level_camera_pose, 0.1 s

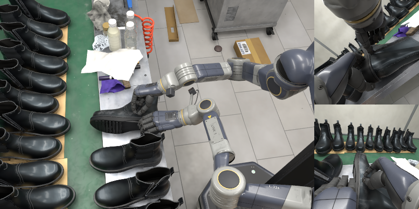R -37 1043 568, -29 84 -46, -93 -15 32, 0, tips 15 38 124, 17 55 125, 6 44 68, -10 40 60, -21 40 54. L 17 1076 516, -44 89 -10, 90 44 0, 67, tips 15 -6 124, 21 -95 125, 4 -82 125, -12 -83 122, -28 -85 109. Camera 1125, 3 87 50, 100 -4 0
R491761392471584454407485532000t500500500i500500500m500500500r500500500l500500500 L504769379456589490590544500067t500500500i500500500m500500500r500500500l500500500

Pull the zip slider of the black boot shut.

R491761393t502519493i503483493m500500497r500500499l500500498 L504769379455589490589545501051t503484499i499513501m500501500
